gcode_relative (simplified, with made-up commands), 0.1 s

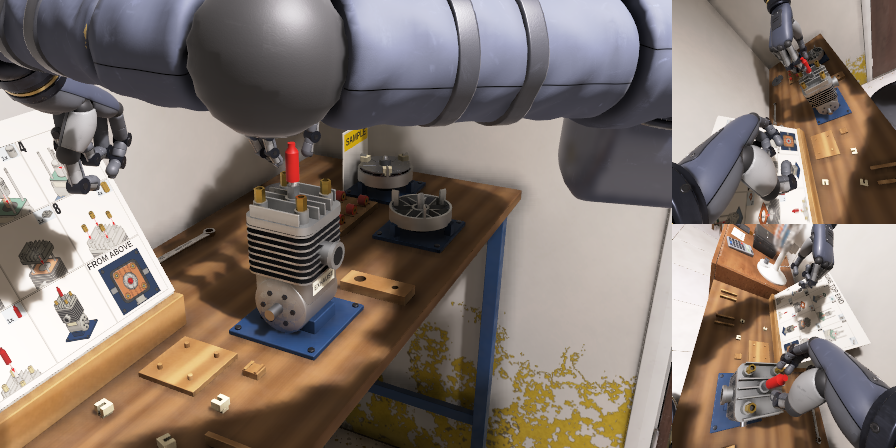R 469 -27 1062, -2 2 -100, 69 72 0, 33, tips 15 23 124, 24 71 126, 6 70 125, -10 42 63, -21 39 58. L 599 210 1093, 0 0 -100, -2 100 0, 12, tips 17 -28 106, 17 -67 108, 7 -43 74, -10 -40 66, -22 -39 59. Base. Camera 176 841 1380, 24 -88 -42, -97 -25 -1

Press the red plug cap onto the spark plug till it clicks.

T1 G91 G1 X0.1 Y-0.2 Z1.9 A0.0 B0.0 C0.0 S32.4
T2 G91 G1 X0.0 Y0.0 Z0.0 A0.0 B0.0 C0.0 S12.7
